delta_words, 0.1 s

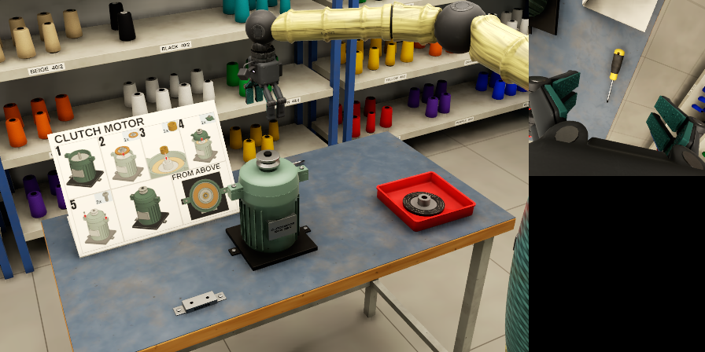R -19 679 1479, 0 100 0, -47 0 88, 112. Base. Camera 882, -2 52 86, 100 3 0

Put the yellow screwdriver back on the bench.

done
